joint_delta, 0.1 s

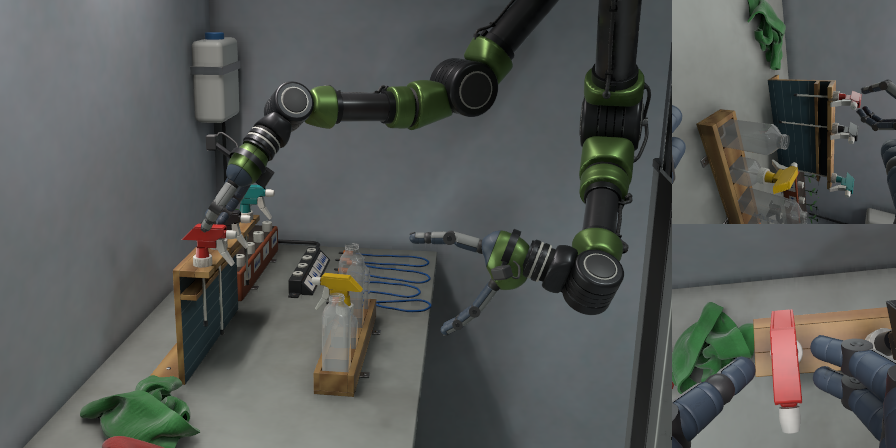R joints -30 36 57 27 -49 98, 720 150 306, 55 0 -83, 1 -100 0, 37, tips 0 -28 146, 12 26 146, -12 27 146. L joints 80 -38 100 105 -98 54, 328 272 255, 92 -6 -39, 37 -18 91, 126, tips 0 75 145, 12 -74 147, -12 -74 147. Torso joints 830. Base. Camera 285 1532 712, 15 -95 -28, -99 -16 0

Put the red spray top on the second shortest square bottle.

R505526424527543460491t500505500i500495500m500495500 L500500500500500500500
